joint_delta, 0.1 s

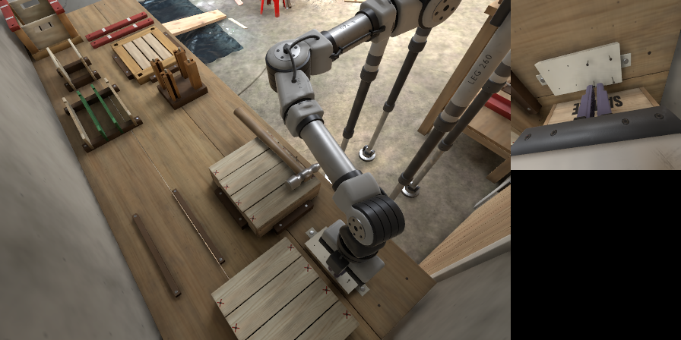R joints 16 83 -93 93 -105 85 -103, 735 282 43, 13 0 -99, -1 100 0, 6. Torso joints 655. Base. Camera 932 329 686, -27 -47 -84, -81 59 -7

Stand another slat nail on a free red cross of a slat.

R500500500500500500500494 B500500500
